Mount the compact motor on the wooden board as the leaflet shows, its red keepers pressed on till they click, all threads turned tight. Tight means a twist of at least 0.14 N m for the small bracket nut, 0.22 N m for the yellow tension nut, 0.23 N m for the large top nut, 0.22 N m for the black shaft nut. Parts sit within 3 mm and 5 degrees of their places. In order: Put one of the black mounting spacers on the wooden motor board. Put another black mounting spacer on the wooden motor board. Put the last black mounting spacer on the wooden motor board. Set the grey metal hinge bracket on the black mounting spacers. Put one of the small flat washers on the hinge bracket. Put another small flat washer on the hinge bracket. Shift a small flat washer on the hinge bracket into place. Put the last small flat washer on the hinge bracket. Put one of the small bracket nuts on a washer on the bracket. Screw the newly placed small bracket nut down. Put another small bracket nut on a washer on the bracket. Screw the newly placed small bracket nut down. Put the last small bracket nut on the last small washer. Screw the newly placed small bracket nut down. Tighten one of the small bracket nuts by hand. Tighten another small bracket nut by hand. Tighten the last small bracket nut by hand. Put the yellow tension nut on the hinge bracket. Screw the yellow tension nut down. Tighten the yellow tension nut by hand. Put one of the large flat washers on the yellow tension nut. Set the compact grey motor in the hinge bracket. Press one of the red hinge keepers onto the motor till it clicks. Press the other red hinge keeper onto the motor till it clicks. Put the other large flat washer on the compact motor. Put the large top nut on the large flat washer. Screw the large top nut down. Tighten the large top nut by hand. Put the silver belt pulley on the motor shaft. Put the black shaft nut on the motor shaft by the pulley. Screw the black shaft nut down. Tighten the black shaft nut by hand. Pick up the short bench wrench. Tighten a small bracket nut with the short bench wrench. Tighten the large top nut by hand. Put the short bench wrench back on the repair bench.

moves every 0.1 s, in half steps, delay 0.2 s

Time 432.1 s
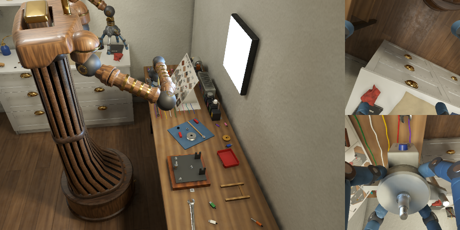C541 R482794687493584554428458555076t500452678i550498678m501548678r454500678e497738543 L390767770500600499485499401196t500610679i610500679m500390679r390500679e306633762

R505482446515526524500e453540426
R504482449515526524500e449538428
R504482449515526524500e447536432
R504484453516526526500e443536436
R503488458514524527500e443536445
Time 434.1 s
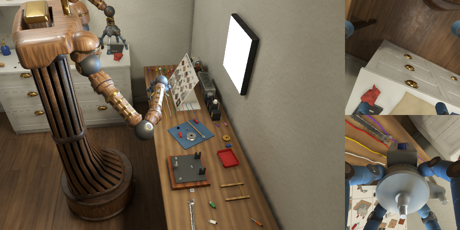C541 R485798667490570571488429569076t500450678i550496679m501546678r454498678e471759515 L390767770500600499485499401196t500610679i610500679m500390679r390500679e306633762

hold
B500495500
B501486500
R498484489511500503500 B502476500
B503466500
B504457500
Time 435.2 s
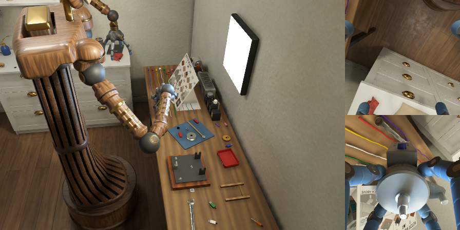C541 R498798639490569572488428568076t500450678i550496679m501546678r454498678e485759483 L403766742500600499484499401196t500610679i610500679m500390679r390500679e321633731

B506433500
R498484492509500504500 B506434500
R499486494 B505436500
B505441500
B505447500
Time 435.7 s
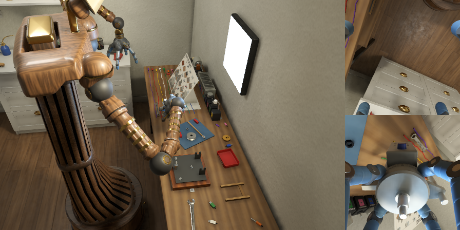C541 R513798606489569572488427568076t500450678i550496679m501546678r454498678e500759450 L418766709500600500485500401196t500610679i610500679m500390679r390500679e335633698

B504453500
B503461500
B502470500
B502480500
B501490500
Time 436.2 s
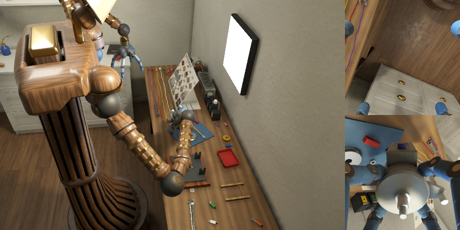C541 R524798582489569572488427568076t500450678i550496679m501546678r454498678e510759429 L429766684500600500485500401196t500610679i610500679m500390679r390500679e346633676

hold
hold
hold
hold
hold
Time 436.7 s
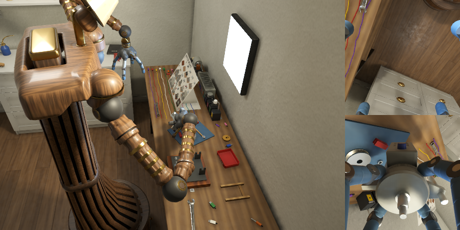C541 R525798579489569572488427568076t500450678i550496679m501546678r454498678e511759427 L430767682500600499485499401196t500610679i610500679m500390679r390500679e347633674

R500486488
R500484484509504506500
R499482479512508512500
R500480469513512518500
R500478458513516522500
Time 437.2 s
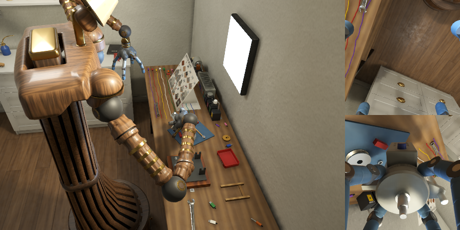C541 R526798578489569572490427568076t500450678i550496679m501546678r454498678e511759426 L431766681500600500485500401196t500610679i610500679m500390679r390500679e347633674

R504478449516518526500
R505478446518520529500
R506478445517520532500
R505478446515518533500
R505478446515518533500
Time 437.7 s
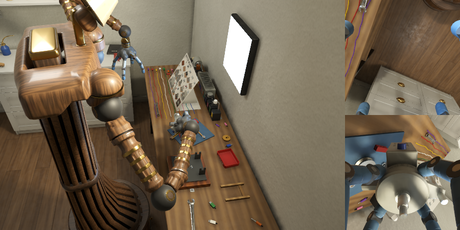C541 R527796567489561579519424562076t500450678i550496679m500545678r454498678e495763413 L430766682500600499485499401196t500610679i610500679m500390679r390500679e347633674

R505480446517518532500
R505480446517518532500
R505480446515516533500
R506478447516516535500
R506480447518516534500
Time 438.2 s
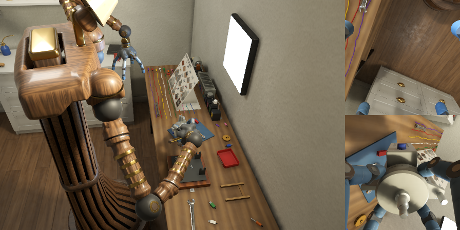C541 R529793553488552584550430551076t500450678i549496679m499545678r454498678e481764405 L430767682500600499485499401196t500610679i610500679m500390679r390500679e347633674

R504480449518514534500
R503480447516512535500
R504480449517512536500
R504480449517512536500
R504480449517512536500
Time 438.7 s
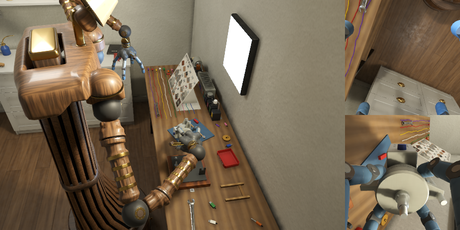C541 R532791539487543589575446537076t500450678i549497679m498546678r453497678e469765399 L430766682500600499485499401196t500610679i610500679m500390679r390500679e347633674

R504480449517512536500
R504480449517510536500
R502480450519510535500
R502478450520508537500
R503478451518508538500
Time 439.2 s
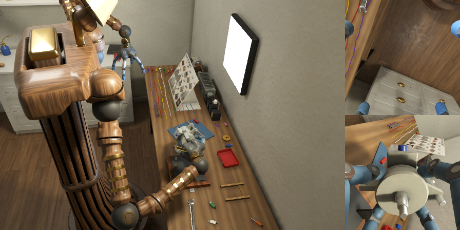C541 R534789527486534593591468525076t500450678i548499679m496546678r452496678e462764396 L430766681500600500485500401196t500610679i610500679m500390679r390500679e347633674

R503480451518508538500
R505480450518506538500
R505480450518506538500e491494494
R504480453519506535500e490492492
R502482457519504535500e489504502
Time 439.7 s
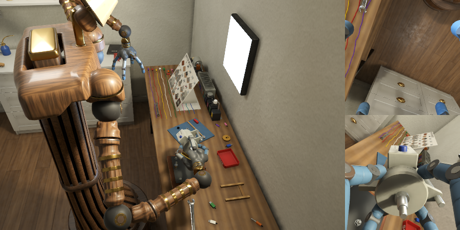C541 R536786512485522596599502515076t500451678i547500679m494546678r451496677e455761392 L430766681500600500485500401196t500610679i610500679m500390679r390500679e347633674

R500484465520504537500e491512508
R500490472518504538500e494514509
R501498474518502538500e497518514
R499512479520500537500e501522518
R499526482520500537500e504528521
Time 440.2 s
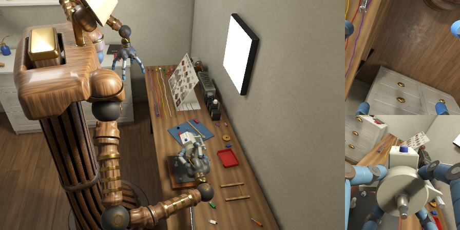C541 R537785502485511598594533510076t500452678i546502679m493548678r451497677e454759390 L430766681500600500485500401196t500610679i610500679m500390679r390500679e347633674

R498536492519500535500e504532526
R496536498519500535500e508532528
R497532502518500534500e510532529
R495526503516498530500e509532527
R496514505516498523500e507526524
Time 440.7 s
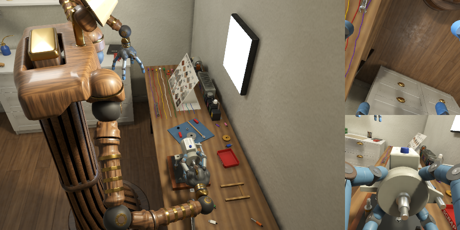C541 R538796498485500599579561512076t500454678i546503679m493550678r451499677e457763394 L431766681500600500485500401196t500610679i610500679m500390679r390500679e347633674

R497504502516498514500e504522521
R497496502514500508500e501518518
Re497516514 L496500500
Re497516514
Re497516514
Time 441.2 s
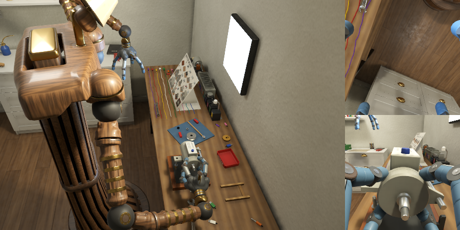C541 R538802498485495599569571514076t500455678i546504679m493551678r451500677e458764395 L431766681500600500485500401196t500610679i610500679m500390679r390500679e347633674

Re497516514
Re497516514
Re497518514
R494494506514502496500e491524520
R494502509515502491500e485530525
R492506510515504491500e486534527
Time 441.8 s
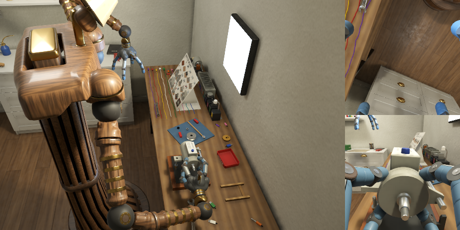C541 R538802498486495599570570514076t500455678i546504679m493551678r451500677e458765396 L431766681500600500485500401196t500610679i610500679m500390679r390500679e347633674

R494504509515504491500e485530525
R494500506e491526524
R495500503e497522523
R497502502e498520520
R497500502e500520519
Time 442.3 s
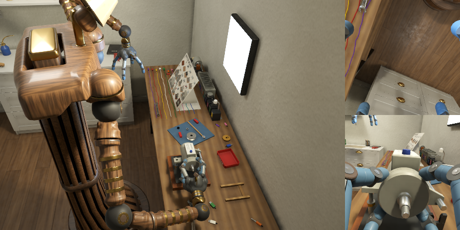C541 R537807500487494599575565513075t500457677i546504679m492552678r451500677e456768399 L430766681500600500485500401196t500610679i610500679m500390679r390500679e347633674

R497500502e501520521
R497500502e501518521
R497502502e501520521
R497502502e501520521
R497502502e502518520
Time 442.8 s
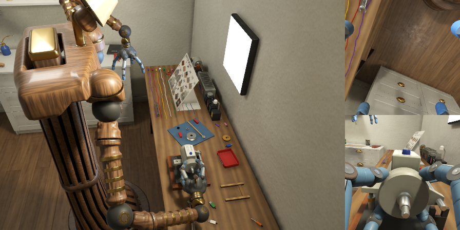C541 R537811500487494599575565513075t500457677i546504679m491552678r451500677e456770400 L430766681500600500485500401196t500610679i610500679m500390679r390500679e347633674

R498500501e503514517
R498498501511498503500e506510513
R499496503508496505500e508504509
R499496503504496507500e509500506
R498498501502496508500e508500505
